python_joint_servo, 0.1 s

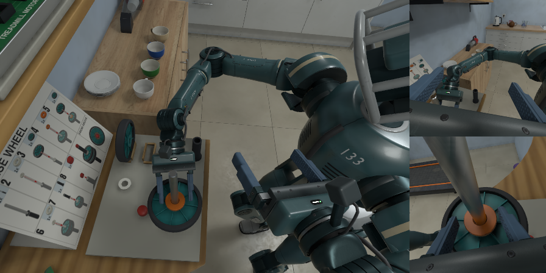R joints 76 42 -78 99 -72 49 -37, 490 -20 972, 9 78 -62, 99 -12 0, 66. L joints 65 40 -17 122 -65 70 -19, 341 71 1266, 6 -97 -22, -97 -1 -24, 110. Torso joints 364. Base. Camera 527 253 1625, -20 -56 -80, -97 24 7
right.servo_j([1.328, 0.725, -1.367, 1.733, -1.255, 0.858, -0.639])
right.gripper.move(0.066)
left.servo_j([1.143, 0.696, -0.292, 2.129, -1.139, 1.228, -0.325])
left.gripper.move(0.110)
torso.move(0.364)
base.move(0.000, 0.000, 0.000)

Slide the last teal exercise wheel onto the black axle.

right.servo_j([1.329, 0.767, -1.347, 1.750, -1.228, 0.883, -0.662])
right.gripper.move(0.058)
left.servo_j([1.144, 0.696, -0.293, 2.129, -1.140, 1.228, -0.324])
